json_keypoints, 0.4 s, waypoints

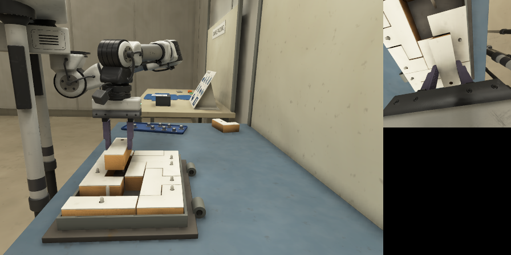R 336 -383 109, 0 0 -100, -94 34 0, 43. Base. Camera 243 -1010 316, 42 87 -25, 91 -42 3
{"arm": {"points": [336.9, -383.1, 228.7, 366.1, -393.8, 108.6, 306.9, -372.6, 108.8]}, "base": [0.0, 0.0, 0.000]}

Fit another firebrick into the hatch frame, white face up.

{"arm": {"points": [336.2, -383.3, 218.9, 360.7, -392.4, 98.9, 310.9, -374.6, 99.0]}, "base": [-0.1, -0.2, 0.000]}
